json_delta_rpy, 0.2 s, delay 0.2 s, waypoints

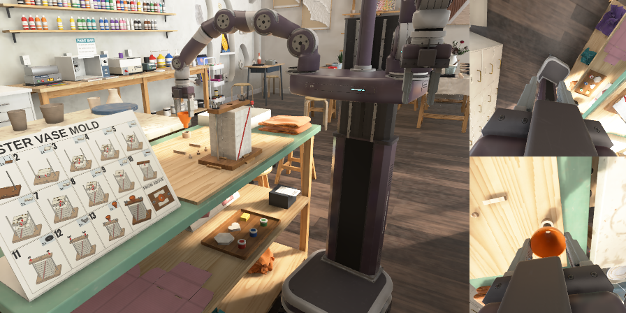R 250 -679 985, 1 0 -100, 16 -99 0, 65. L 340 288 1156, -1 -1 -100, 35 -94 0, 42. Base. Camera 1225 486 1307, -70 -63 -34, -66 75 -3

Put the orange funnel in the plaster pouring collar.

{"right": {"position": {"x": 0.4, "y": 7.5, "z": 10.0}, "grip": 0.66}, "left": {"position": {"x": -0.1, "y": 0.8, "z": -0.1}, "rotation": {"roll": 0.0, "pitch": -0.1, "yaw": -0.5}}, "base": {"forward": -0.3, "left": -0.2, "turn_left": 0.0}}
